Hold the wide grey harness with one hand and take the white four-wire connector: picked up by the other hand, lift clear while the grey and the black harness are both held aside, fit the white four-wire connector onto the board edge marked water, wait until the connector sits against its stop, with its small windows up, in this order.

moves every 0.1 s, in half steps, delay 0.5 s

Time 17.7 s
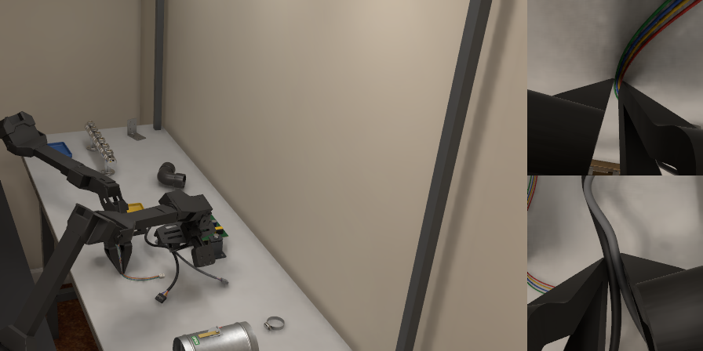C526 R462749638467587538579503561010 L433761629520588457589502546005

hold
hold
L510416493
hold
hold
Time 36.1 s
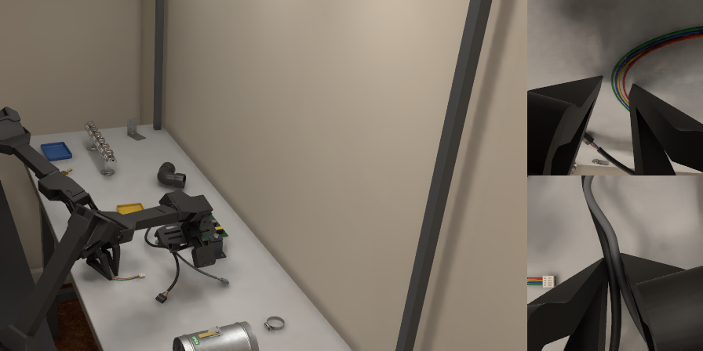C526 R462749638467587538579503561010 L429761625542588478543501590007

L511418496
L511408496493500490500
L512410494
L512414494
hold
hold
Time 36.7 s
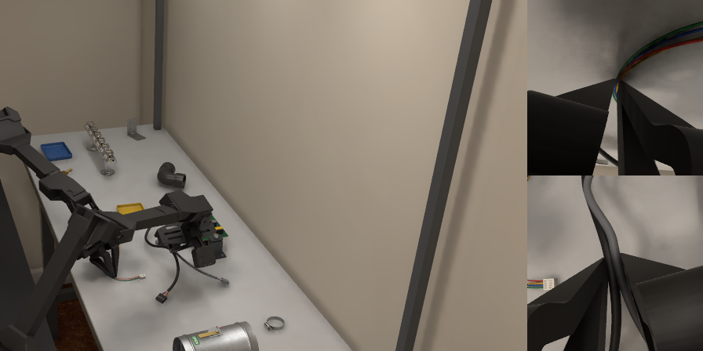C526 R462749638467587538579503561010 L429761625542588478543502590004

hold
hold
hold
hold
hold
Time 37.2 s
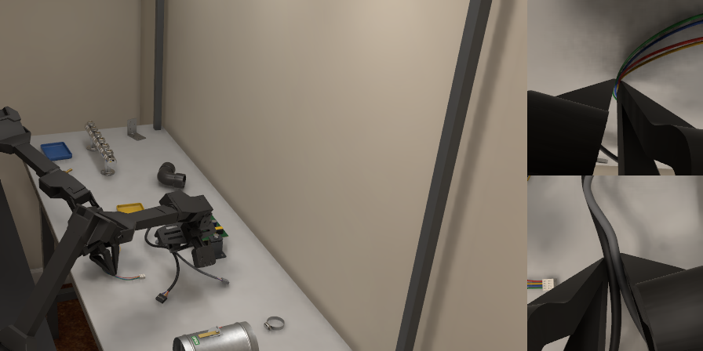C526 R462749638467587538579503561010 L429759625542588479543501590003

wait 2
L503426502492502491500
L494430511492506491500
L483434525492510491500
L477436537493514490500
L475436546493516490500
L475436549493516490500
L479438547492514491500
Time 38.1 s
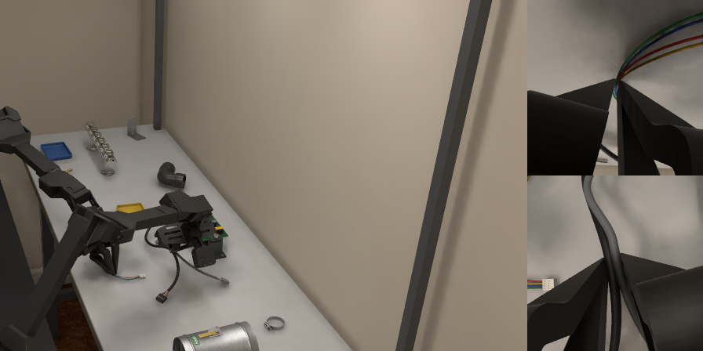C526 R462749638467587538579503561010 L429759626541589479544501590003

L485440544492512491500
L491442536492508491500
L495442529492506491500
hold
L506440509493502490500
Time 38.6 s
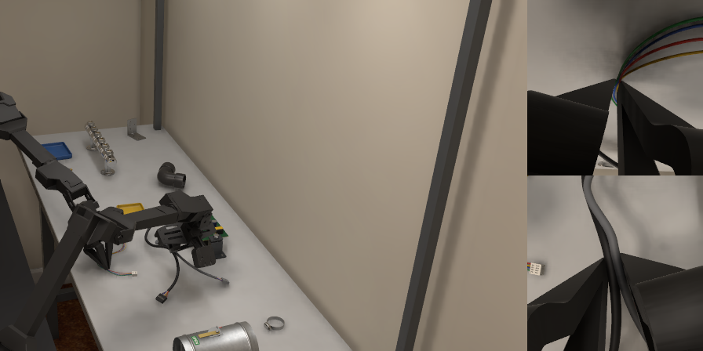C526 R462749638467587538579503561010 L423760633539589475552501585003

hold
hold
hold
hold
hold
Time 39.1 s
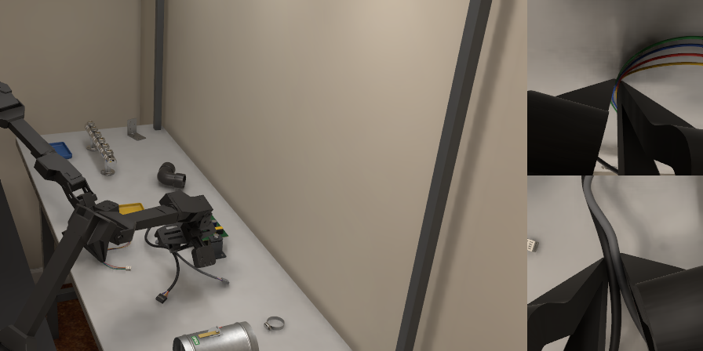C526 R462749638467587538579503561010 L419760640536589472558502582003

hold
hold
hold
L511442496493500490523
hold
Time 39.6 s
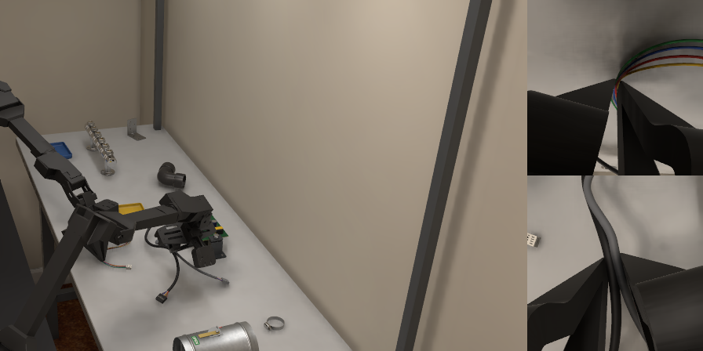C526 R462749638467587537579503561010 L419760641536589472558502582003

hold
L510442497
L511436496494504488500
L510418493503516482500
L514400488514534475500
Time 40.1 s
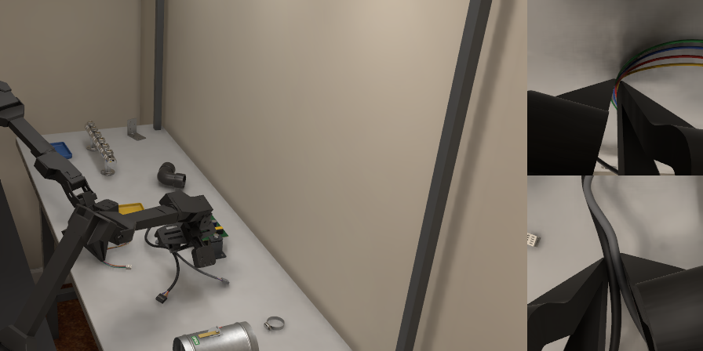C526 R462749638467587537579503561010 L419760641536589472558502582003

L515402484531560469500
L514412478546580462500
L514430478556594460500
L513444480563600460500
L513456482566602462500
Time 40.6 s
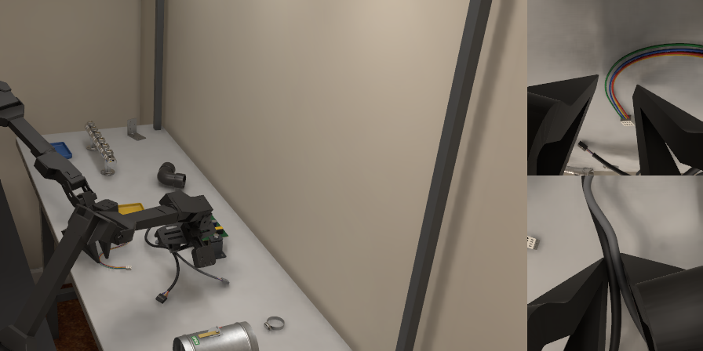C526 R462749638467587537579503561010 L419760641536589472560501580026

L512466484568602464500
L512474484571600466500
L514474485573600467500
L514476485574598468500
L514478485576598470500
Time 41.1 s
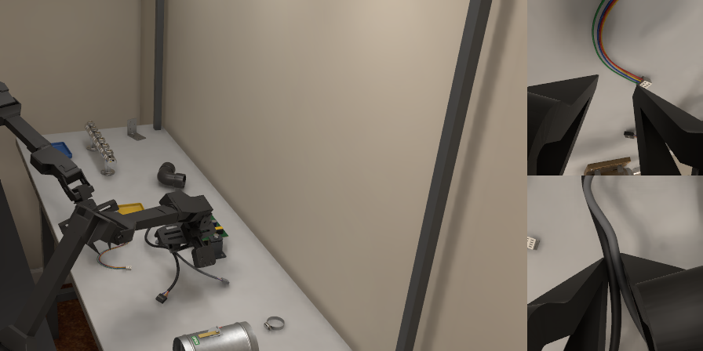C526 R462749638467587537579503561010 L421751639542589482589463527026

L512480484576596472500
L513482482576592472500
L512486484574586476500
L508490486570578478500
L507494488556564482500
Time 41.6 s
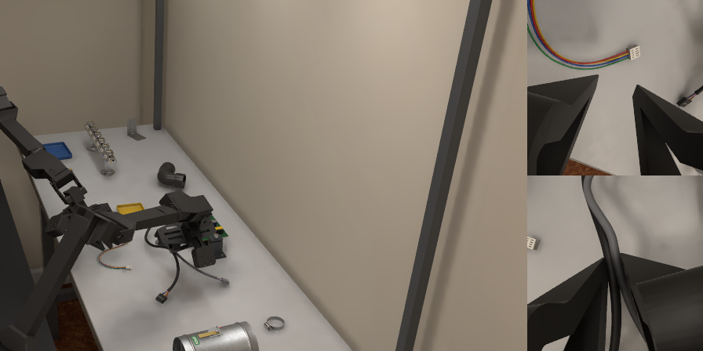C526 R462749638467587537579503561010 L422749638550586492574452453026

L503498490542548487500
L500500493526530492500
L501498496
hold
hold
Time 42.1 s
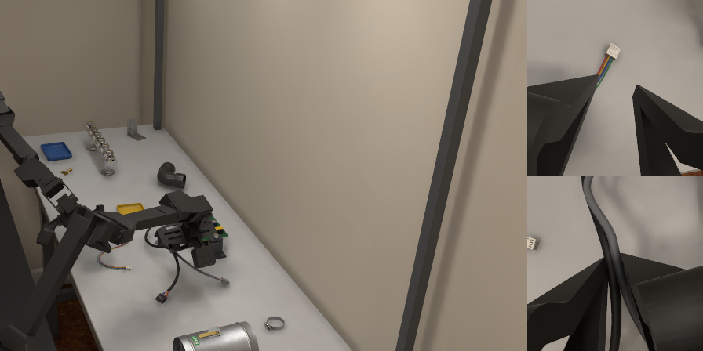C526 R462749638467587537579503561010 L424749636561579501522484404026

hold
hold
hold
hold
hold
